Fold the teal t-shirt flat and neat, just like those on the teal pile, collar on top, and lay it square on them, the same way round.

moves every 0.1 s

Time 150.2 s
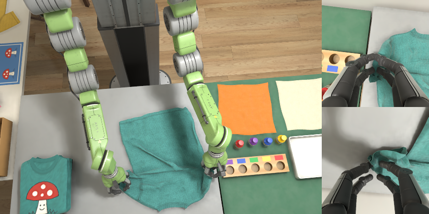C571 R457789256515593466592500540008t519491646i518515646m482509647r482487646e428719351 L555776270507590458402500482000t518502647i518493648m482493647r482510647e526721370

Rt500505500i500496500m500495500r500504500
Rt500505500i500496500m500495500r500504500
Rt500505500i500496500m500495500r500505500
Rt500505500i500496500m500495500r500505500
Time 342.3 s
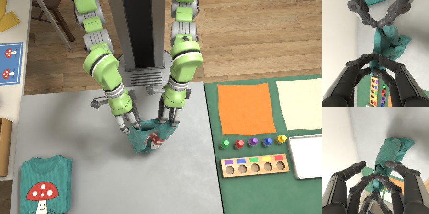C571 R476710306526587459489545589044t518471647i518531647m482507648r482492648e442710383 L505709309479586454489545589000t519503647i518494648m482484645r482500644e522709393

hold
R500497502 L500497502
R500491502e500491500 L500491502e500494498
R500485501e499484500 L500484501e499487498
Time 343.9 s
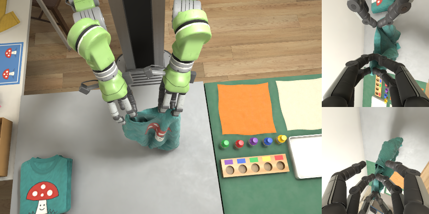C571 R476679306526587459489545589044t518471647i518531647m482507648r482492648e442680383 L505677310479586454489545589000t519503647i518494648m482484645r482500644e522679393

R500477501e500478499 L500477501e500478499
R500479502e500480499 L500479502e500480499
R500483502e500483499 L500482502e500483500
R499488502e499488500 L500488502e500488501
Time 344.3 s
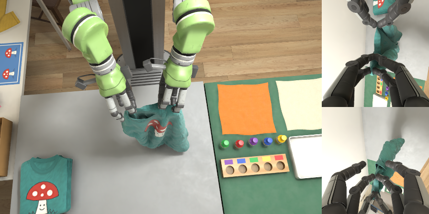C571 R476671306526587459489545589044t518471647i518531647m482507648r482492648e442671384 L505669310479586454489545589000t519503647i518494648m482484645r482500644e522671393

hold
hold
hold
hold
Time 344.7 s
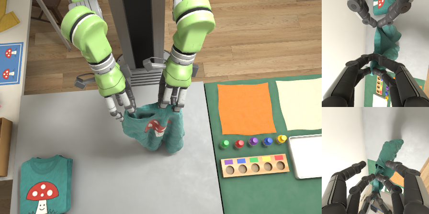C571 R476670306526587459489545589044t518471647i518531647m482507648r482492648e442670384 L505669310479586454489545589000t519503647i518494648m482484645r482500644e522669393

R500499501e500499499 Le500500499
Re500500498 Le500499499
hold
hold
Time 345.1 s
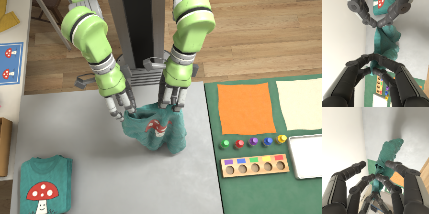C571 R476670306526587459489545589044t518471647i518531647m482507648r482492648e442670384 L505669310479586454489545589000t519503647i518494648m482484645r482500644e522669393

L499499501
hold
hold
hold
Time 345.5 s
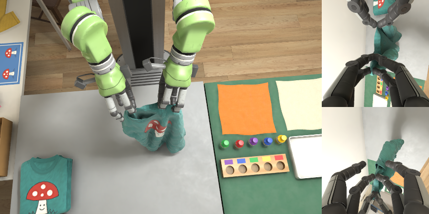C571 R476670306526587459489545589044t518471647i518531647m482507648r482492648e442670384 L505669309479586454489545589000t519503647i518494648m482484645r482500644e522669393

hold
hold
hold
hold
hold
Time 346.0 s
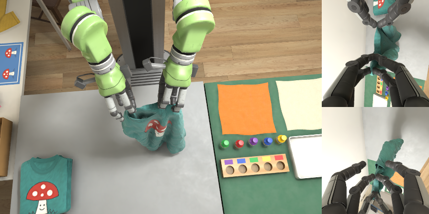C571 R476670306526587459489545589044t518471647i518531647m482507648r482492648e442670384 L505669310479586454489545589000t519503647i518494648m482484645r482500644e522669393

hold
hold
hold
B495499500
B484496500
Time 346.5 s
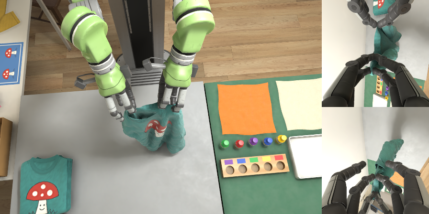C571 R476671306526588459489545589044t518471647i518531647m482507648r482492648e442670384 L505669310479586454489544589000t519503647i518494648m482484645r482500644e521669394

B471492500
L498496508499500499500 B459488500
B449485500
B442484500
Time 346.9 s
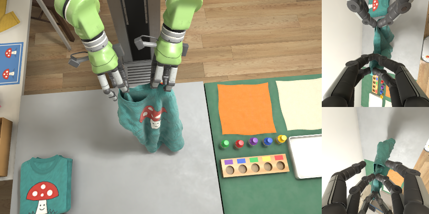C571 R469670325526587459489545589044t518471647i518531647m482507648r482492648e436670401 L498669328479586454489545589000t519503647i518494648m482484645r482500644e515669410

B439483500
B439483500
B442483500
B448485500
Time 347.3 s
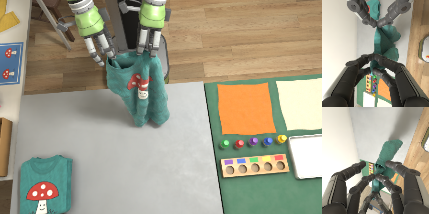C571 R459670350526587459489545588044t518471647i518531647m482507648r482492648e426670424 L488669354480586454489545589000t519503647i518494648m482484645r482500644e505669434

B456487500
B467491500
B479494500
hold
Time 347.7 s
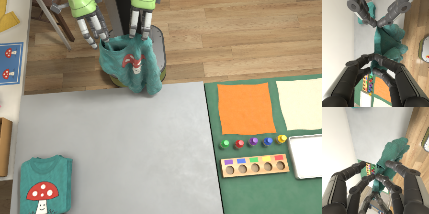C571 R454670363526587458489546588044t518471647i518531647m482507648r482492648e420670439 L482668366480586453489545588000t519503647i518494648m482484645r482500644e500669448

hold
hold
hold
L499498503
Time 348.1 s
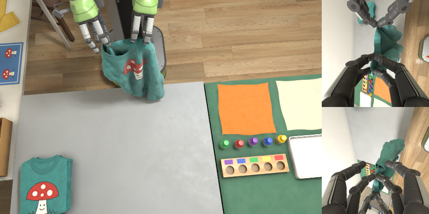C571 R455671360526588459489545589044t518471647i518531647m482507648r482492648e420670439 L484670363479587454489544589000t519503647i518494648m482484645r482500644e500669448

hold
hold
hold
hold
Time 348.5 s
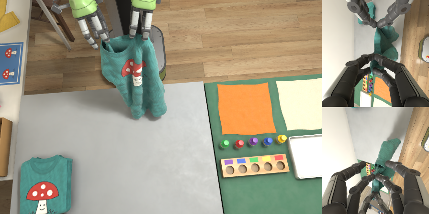C571 R454670362526587459489545588044t518471647i518531647m482507648r482492648e420670439 L483668366480586454489545589000t519503647i518494648m482484645r482500644e500669449

hold
hold
hold
hold
